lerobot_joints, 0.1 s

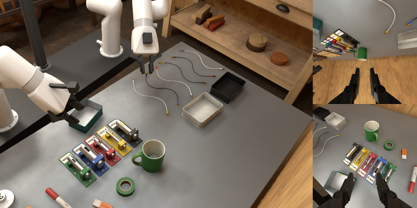R joints -121 65 127 158 -55 38 17, 435 -243 1009, 54 38 -75, 50 -86 -7, 50. L joints 73 -29 -56 152 -59 -3 -148, 469 90 1011, 57 -54 -61, 65 76 -7, 23. Camera 964 -620 1736, -35 58 -73, 80 60 9
{"right_j1.pos": -121.0, "right_j2.pos": 64.7, "right_j3.pos": 127.1, "right_j4.pos": 158.3, "right_j5.pos": -54.5, "right_j6.pos": 37.7, "right_j7.pos": 17.0, "right_grip.pos": 56, "left_j1.pos": 73.1, "left_j2.pos": -28.6, "left_j3.pos": -55.9, "left_j4.pos": 151.5, "left_j5.pos": -59.0, "left_j6.pos": -2.5, "left_j7.pos": -148.4, "left_grip.pos": 25}

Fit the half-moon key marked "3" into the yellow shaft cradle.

{"right_j1.pos": -121.0, "right_j2.pos": 65.8, "right_j3.pos": 127.0, "right_j4.pos": 158.2, "right_j5.pos": -54.2, "right_j6.pos": 38.8, "right_j7.pos": 15.3, "right_grip.pos": 56, "left_j1.pos": 73.0, "left_j2.pos": -28.6, "left_j3.pos": -55.8, "left_j4.pos": 151.5, "left_j5.pos": -58.9, "left_j6.pos": -2.4, "left_j7.pos": -148.3, "left_grip.pos": 25}
